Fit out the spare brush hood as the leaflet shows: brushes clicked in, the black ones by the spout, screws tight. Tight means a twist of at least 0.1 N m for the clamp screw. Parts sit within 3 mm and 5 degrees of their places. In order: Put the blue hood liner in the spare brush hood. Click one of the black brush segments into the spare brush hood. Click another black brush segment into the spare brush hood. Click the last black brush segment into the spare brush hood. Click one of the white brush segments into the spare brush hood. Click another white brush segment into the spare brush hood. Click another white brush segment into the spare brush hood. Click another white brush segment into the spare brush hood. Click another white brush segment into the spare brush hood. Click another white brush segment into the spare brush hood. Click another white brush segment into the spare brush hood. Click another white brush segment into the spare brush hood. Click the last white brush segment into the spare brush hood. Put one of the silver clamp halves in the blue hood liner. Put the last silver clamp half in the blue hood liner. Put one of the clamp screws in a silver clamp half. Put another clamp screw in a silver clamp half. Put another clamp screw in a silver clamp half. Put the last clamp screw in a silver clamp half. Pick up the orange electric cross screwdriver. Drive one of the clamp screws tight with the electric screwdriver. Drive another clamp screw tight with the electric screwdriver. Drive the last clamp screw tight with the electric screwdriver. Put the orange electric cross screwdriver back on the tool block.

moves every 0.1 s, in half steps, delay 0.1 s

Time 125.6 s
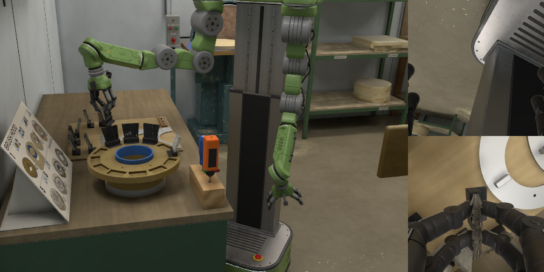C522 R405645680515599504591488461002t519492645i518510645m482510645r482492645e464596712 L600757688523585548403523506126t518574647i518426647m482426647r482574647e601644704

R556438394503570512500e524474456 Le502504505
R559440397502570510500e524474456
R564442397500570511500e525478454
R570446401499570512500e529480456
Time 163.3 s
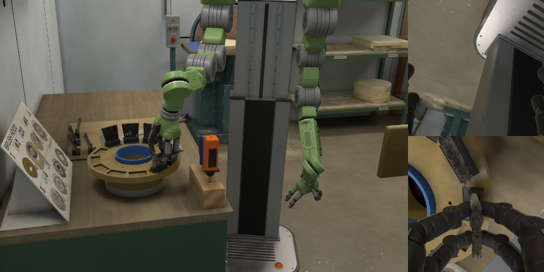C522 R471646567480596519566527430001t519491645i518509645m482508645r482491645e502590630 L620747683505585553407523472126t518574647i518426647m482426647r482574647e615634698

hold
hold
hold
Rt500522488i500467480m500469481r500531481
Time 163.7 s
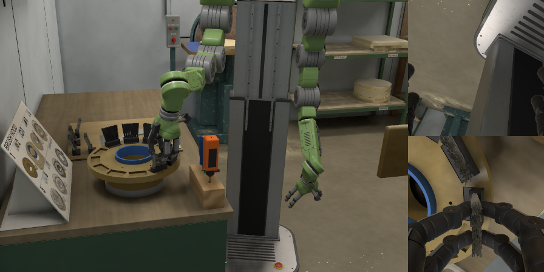C522 R471646567481596519567527430002t519491645i518509646m482508645r482491645e502590630 L620747682505585553407523472126t518574647i518426647m482426647r482574647e615634699

R502496504t500508497i500488495m500488495r500512495
Rt500499500i500500501m500501500r500500501
Rt500499500i500501500r500499500
Rt500498499i500501499m500501499r500499499
Rt500498499i500501499m500501499r500498499
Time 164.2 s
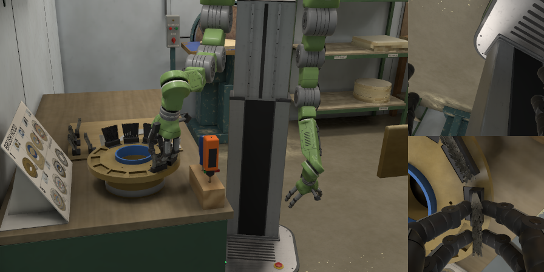C522 R471646567481596519566527430006t519489646i518511647m482511646r482489646e502590630 L620747682505585553407523472126t518574647i518426647m482426647r482574647e615634699

Rt500497499i500502499m500502499r500497499
Rt500498500r500497500
R502496504r500498500
R501492502i500503500m500502501
R503486501t500499501m500502501r500498501
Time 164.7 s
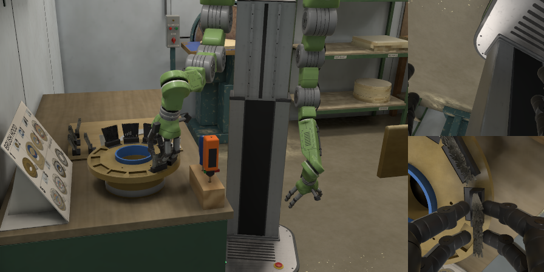C522 R471645567481596519567527430011t519486645i518514646m482513645r482486645e502589630 L620747682505585553407523472126t518574647i518426647m482426647r482574647e615634699

R504470500t500498501m500502501e501478497
R503456501498502501500t500498501m500502501r500498501e502468499 Le500502500
R491444515497508503500t500498501i500501501
R480442533497514503500 L501500502
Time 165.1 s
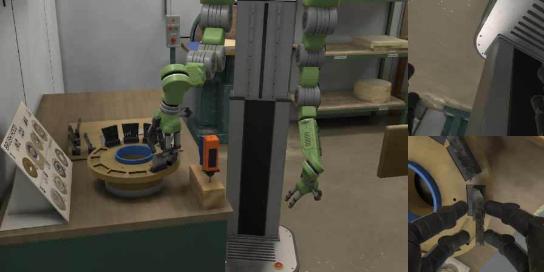C522 R472640567481596518566527430016t519485646i518516646m482516646r482485646e502585630 L620747682505585553407523472126t518574647i518426647m482426647r482574647e615634698

R462448557494522505500m500501500r500499500
R447464576490530507500
R431482596488540508500
R423494607486544508500
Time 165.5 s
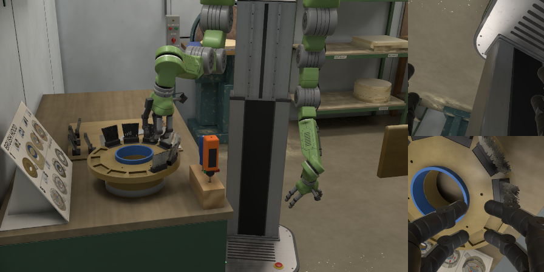C522 R464630577480597516554525419017t519484646i518517647m482517647r482484646e500584640 L620747682505585553407523472126t518574647i518426647m482426647r482574647e615635699

R419504613486546508500
R421508612485546507500
R421512612487548506500
R419512613487548506500
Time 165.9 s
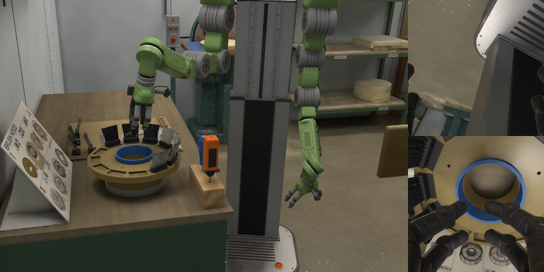C522 R448630600479597511524516404017t519484646i518517647m482517647r482483646e497593657 L620747682505585553407523472126t518574647i518426647m482426647r482574647e615635699

R418512611485546507500e489528560
R419514613485546507500e490530555 Le500498500
R421514612485546507500e487530550
R421516612485546507500e484532542 Le499500503
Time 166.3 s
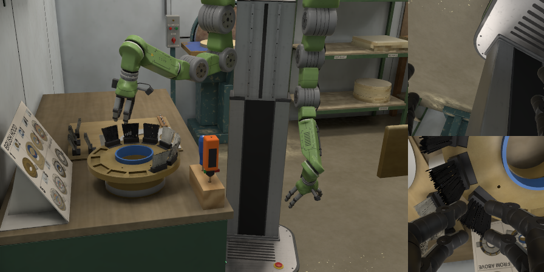C522 R430633623479597507490505401017t519484646i518517647m482517647r482483646e494600670 L620747682505585553407523472126t518574647i518426647m482426647r482574647e615635699

R423520611485546505500
R424524609484546503500
R423526607484544503500
R422526609485544505500
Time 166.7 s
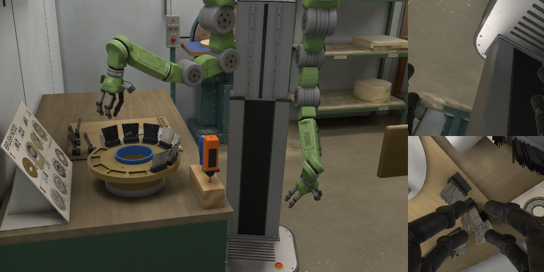C522 R413637646478598503457493410017t519484646i518517647m482517647r482483646e489606679 L620747682505585553407523472126t518574647i518426647m482426647r482574647e615635699

R424526609486546504500
R424528609486544502500
R423530607484544503500
R425532606484544503500
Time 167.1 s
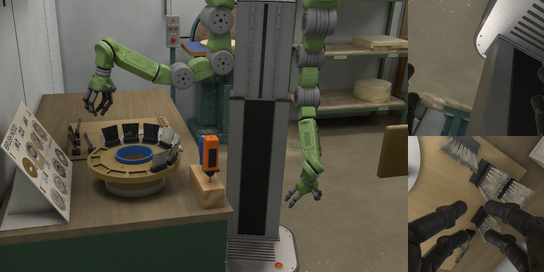C522 R396643669477597499430483430017t519484646i518517647m482517647r482483646e481610686 L620747682505585553407523472126t518574647i518426647m482426647r482574647e615635699

R428534603484544503500e454494538
R431536596486540502500e454490540 Le501496497
R443534583487534501500
R454530564490526502500
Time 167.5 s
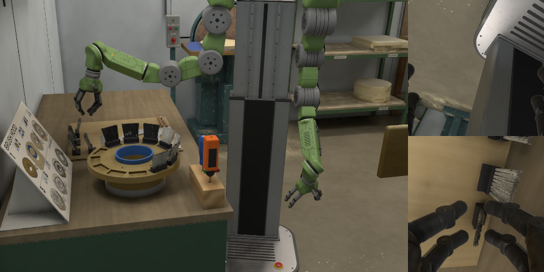C522 R380651691476597495412476458017t519484646i518517647m482517647r482483646e470610694 L619747682505585553407523472126t518574647i518426647m482426647r482574647e615634698

R470522542494518501500
R486516522496510502500
R495506509
hold
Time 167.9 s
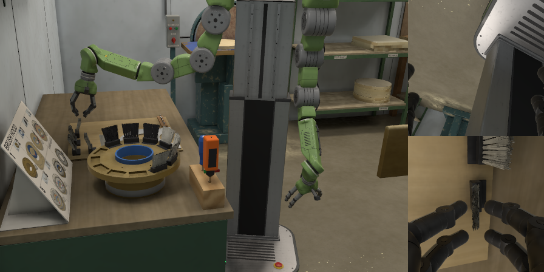C522 R373657701476597492407475473017t519484646i518517647m482517647r482483646e464609699 L619747683505585553407523472126t518574647i518426647m482426647r482574647e615634698

hold
hold
hold
hold
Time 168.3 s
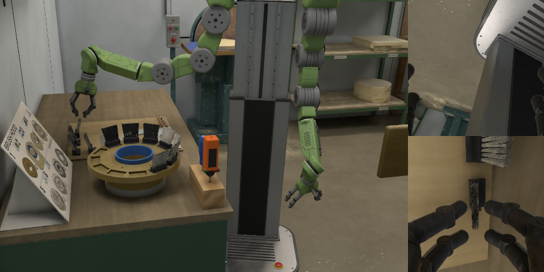C522 R373657701475597493407474473017t519484646i518517647m482517647r482483646e464609699 L620747683505585553407523472126t518574647i518426647m482426647r482574647e615634698

R501500497
R503500497
hold
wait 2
R499510498
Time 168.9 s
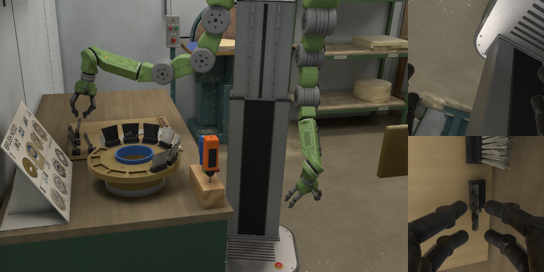C522 R373657701475597493407474473017t519484646i518517647m482517647r482483646e464609699 L620747683505585553407523472126t518574647i518426647m482426647r482574647e615634698

R496522495
R492536493500502500500
R490544493
R494536496
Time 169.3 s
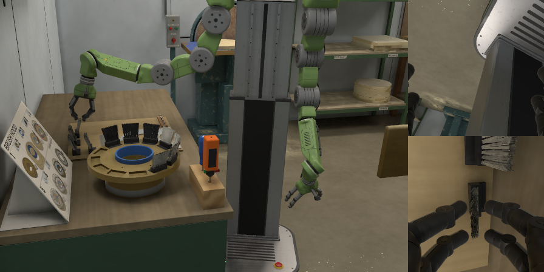C522 R372662700475597493407474473017t519484646i518517647m482517647r482483646e464610698 L620747683505585553407523472126t518574647i518426647m482426647r482574647e615634698

R497522497
R500508500
hold
hold
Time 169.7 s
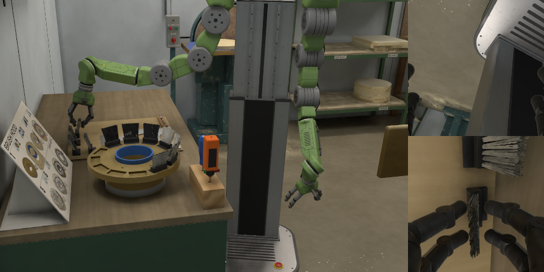C522 R370668699475597493407474474017t519484646i518517647m482517647r482483646e463611698 L619747683505585553407523472126t518574647i518426647m482426647r482574647e615634698

hold
Rt500502500i500497500m500497500r500502500
Rt500505500i500494500m500495500r500504500
hold
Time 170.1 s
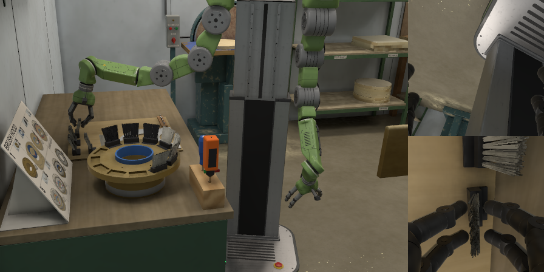C522 R370668699475597493407474474015t519485646i518516647m482516647r482484646e463611698 L620747683505585553407523472126t518574647i518426647m482426647r482574647e615634698

Rt500505500i500494500m500495500r500504500
Rt500505500i500494500m500495500r500504500
Rt499500500i500497499m500495500r500504500
Ri500499499m500498500r500505500
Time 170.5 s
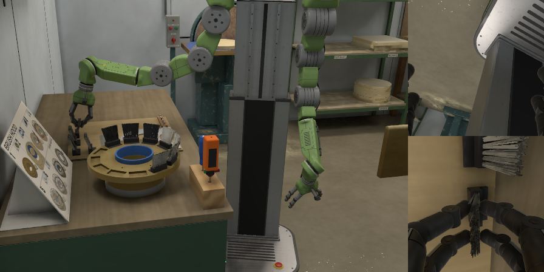C522 R370668699475597493407474474006t519489647i518511648m482511647r482488647e463611698 L620747683505585553407523472126t518574647i518426647m482426647r482574647e615634698

Rt500512494i500482491m500484492r500515493
Rt500525487i500467480m500469481r500530482
Rt500532479i500457468m500458468r500540469
Rt500531480i500458469m500459469r500539471
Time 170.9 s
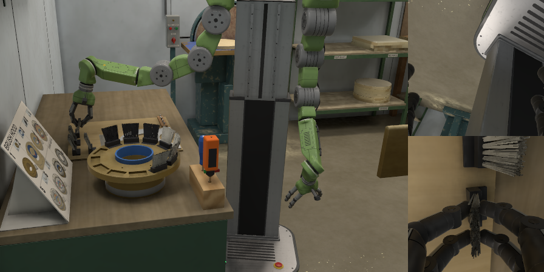C522 R370668699475597493407474474002t518491646i518509646m482509646r482491646e463611698 L620747683505585553407523472126t518574647i518426647m482426647r482574647e615634698

R502490499t500530481m500460470
R502480499r500538473
R503462501
R503446501
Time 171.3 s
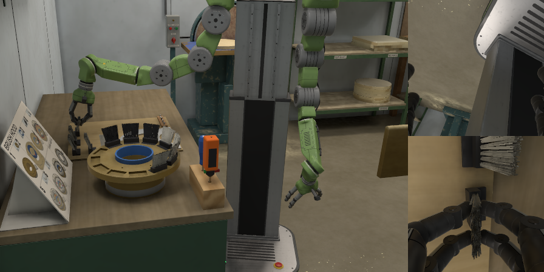C522 R370665699475597493407474474002t518491646i518509646m482509646r482491645e463610698 L620747683505585553407523472126t518574647i518426647m482426647r482574647e615634698

R504426494502494499500
R508416483504488498500
R516414467507476497500
R524422450511462495500
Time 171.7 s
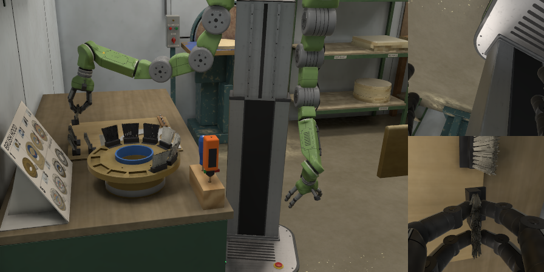C522 R371650697475597493409475467002t518491646i518509646m482509646r482491645e462606698 L620747683505585553407523472126t518574647i518426647m482426647r482574647e615634698

R533432431513448494500
R537442416515436493500
R542452407516430491500
R542460402516426491500
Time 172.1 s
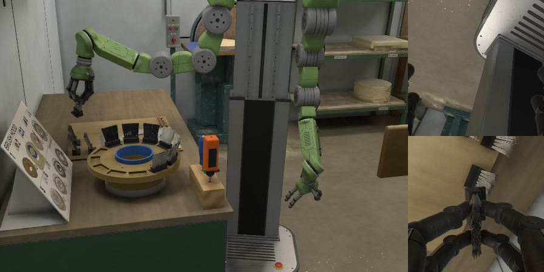C522 R378636682481598494429482432002t518491646i518509646m482509646r482491645e463600692 L620747683505585553407523472126t518574647i518426647m482426647r482574647e615634698

R542466402515426489500
R544468403513426490500e505450456 Le502500499
R544470403509426490500
R544472403509424490500
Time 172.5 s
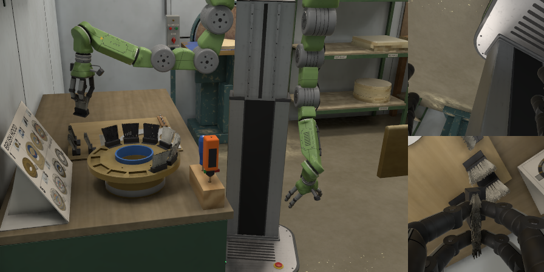C522 R387629661490599497474494404002t518491646i518509646m482509646r482491645e464592682 L619747683505585553407523472126t518574647i518426647m482426647r482574647e615634698

R543474404506424489500
R541474405504426489500
R543478404504426489500
R543480406501426488500
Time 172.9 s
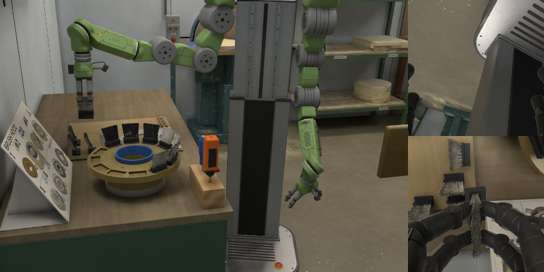C522 R396624640499600499529499404002t518492646i518509646m482509646r482491645e465582672 L620747682505585553407523472126t518574647i518426647m482426647r482574647e615634698

R542484409499426487500e493470450
R542486409497428488500e492480449
R541496410495430489500e492488449
R539504415495434489500e493486450
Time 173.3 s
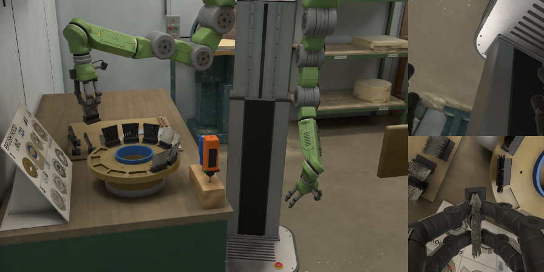C522 R405621620509600501574494433002t518492646i518509646m482509646r482491645e464575661 L620747682505585553407523472126t518574647i518426647m482426647r482574647e615634698

R533510431494444492500e495492459
R525512447495458494500e497506469 Le500498500
R517514468496472495500
R511510484497486499500
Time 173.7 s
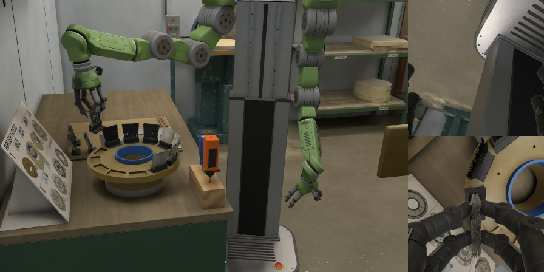C522 R411624606515599503593487465002t518492646i518509646m482509646r482491645e462573652 L620747682505585553407523472126t518574647i518426647m482426647r482574647e615635699

R506504495498494501500
hold
hold
R502498504
hold
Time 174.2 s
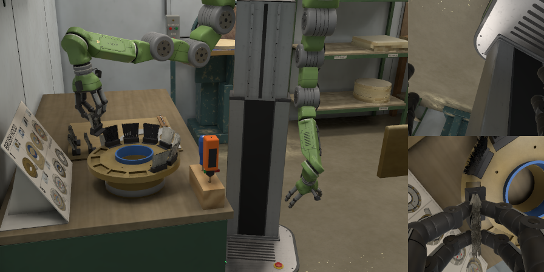C522 R412626605515599503594487469002t518492646i518509646m482509646r482491645e462574650 L620747682505585553407523472126t518574647i518426647m482426647r482574647e615634698

R502498505t501529482i499458469m499459469r499538473
R502496505
hold
hold
hold
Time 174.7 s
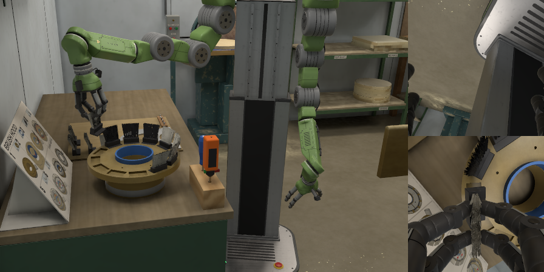C522 R412625605515599503594487469002t519492646i518509646m482509646r482491645e463575651 L620747682505585553407523472126t518574647i518426647m482426647r482574647e615634698

R505522502498500496500
R505548502497500493500
R505560502
R503556501
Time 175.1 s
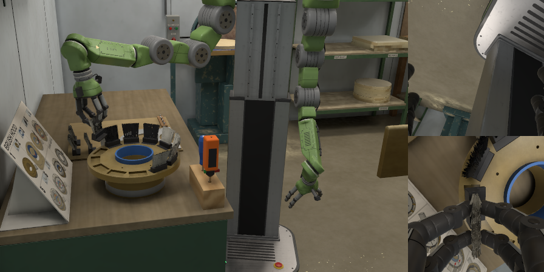C522 R412632605518598502594483469002t519492646i518509646m482509646r482491645e462578651 L620747682505585553407523472126t518574647i518426647m482426647r482574647e615634698

R504546500497500499500
R503530501
R503518503
R503514503
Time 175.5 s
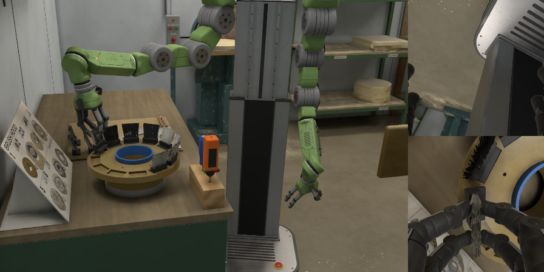C522 R412641605519598501594482469002t519492646i518509646m482509646r482491645e462584651 L620747682505585553407523472126t518574647i518426647m482426647r482574647e615634698

R505510496
R505506491
R501504497494500496500
R497506508486500489500
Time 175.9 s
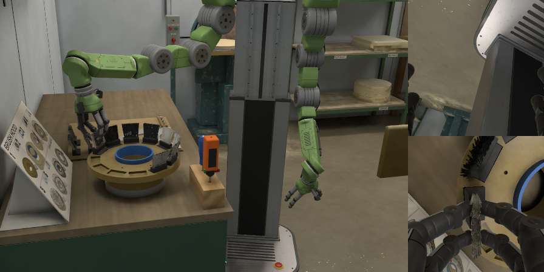C522 R412644604519598500594482470001t519492645i518509646m482509646r482491645e462586651 L620747682505585553407523472126t518574647i518426647m482426647r482574647e615634698

R492508512485500485500
R492510512486500484500
R497514508491500491500
R502520505
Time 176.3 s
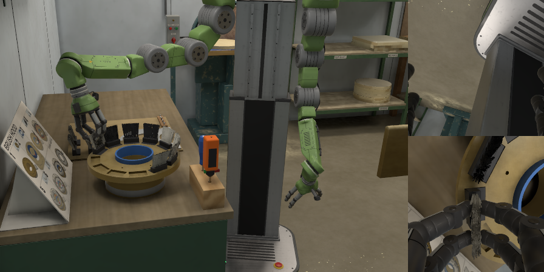C522 R411645605529595491591470472001t519492646i518509646m482509646r482491645e457586654 L619747682505585553407523472126t518574647i518426647m482426647r482574647e615634698

R506524504
R505532502
Rt499529482m500460471
R505530502
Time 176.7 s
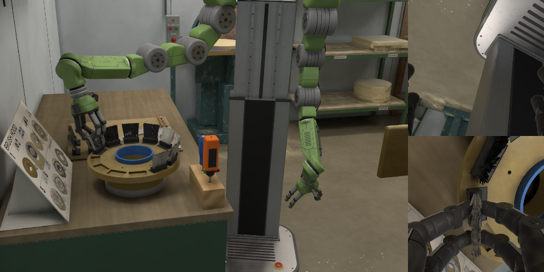C522 R410646606529595490591470472001t519492645i518509646m482509645r482491645e456586654 L620747683505585553407523472126t518574647i518426647m482426647r482574647e615634698

hold
hold
R505510502
R505494502
R505492502
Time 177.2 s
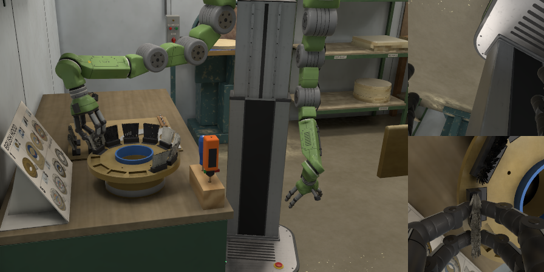C522 R410646606529595490591469472001t518492645i518509646m482509645r482491645e456586654 L620747683505585553407523472126t518574647i518426647m482426647r482574647e615635698

hold
hold
R505492502
Rt500523487i500466479m500468480r500531481
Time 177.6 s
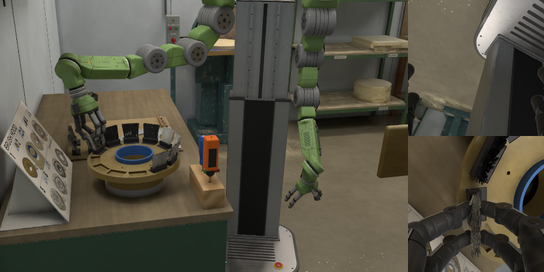C522 R410646606529595491591469472001t518491646i518509646m482508646r482491645e457586654 L619747682505585553407523472126t518574647i518426647m482426647r482574647e615635699

R505494502t500508496i500487495m500488495r500512495
R505496502t500499500i500501500m500501500r500500501
Rt500499500r500499500
Rt500499500i500502500m500502500r500499500
Rt500499500i500502500m500502500r500499499
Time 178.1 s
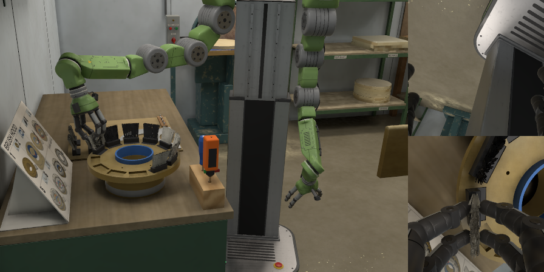C522 R411645606529595491591469472006t518488646i518511647m482510646r482488646e457586654 L620747682505585553407523472126t518574647i518426647m482426647r482574647e615634698

Rt500496499i500506500m500505500r500497499
Rt500495500m500505500r500495500
Rt500495500m500505500r500495500
Rt500498501r500498501
R502492504
